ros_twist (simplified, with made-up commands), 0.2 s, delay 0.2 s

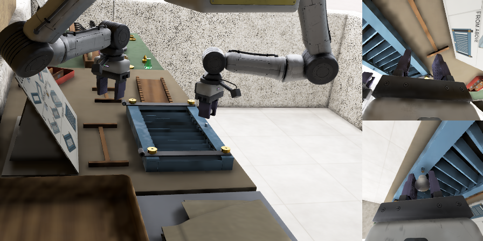R 212 -134 889, 0 0 -100, -43 90 0, 28. L 299 169 959, 0 0 -100, 87 50 0, 50. Base. Camera -943 766 1412, 77 -53 -36, -54 -84 9

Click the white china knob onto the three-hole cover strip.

right_twist: {linear: {x: 0.000, y: 0.000, z: 0.000}, angular: {x: 0.00, y: 0.00, z: 0.00}}
right_gripper: {position: 0.001}
left_twist: {linear: {x: 0.000, y: 0.000, z: 0.000}, angular: {x: 0.00, y: 0.00, z: 0.00}}
left_gripper: {position: 0.050}
cmd_vel: {linear: {x: 0.000, y: 0.000}, angular: {z: 0.00}}
